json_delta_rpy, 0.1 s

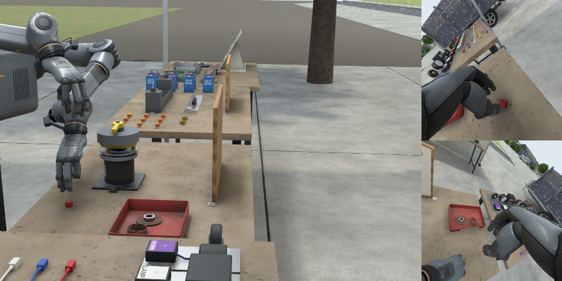R 604 -264 292, 1 1 -100, 93 -37 1, 33, tips 17 22 123, 26 71 124, 6 71 124, -13 40 67. L 536 -224 68, 0 0 -100, -47 88 0, 32, tips 17 -22 124, 26 -71 125, 6 -71 125, -13 -40 67. Base. Camera 1490 -1343 591, -40 87 -27, 91 42 1

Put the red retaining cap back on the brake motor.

{"right": {"grip": 0.34}, "left": {"position": {"x": -0.1, "y": 0.4, "z": -2.1}, "rotation": {"roll": 0.0, "pitch": 0.0, "yaw": -0.3}, "grip": 0.33}}
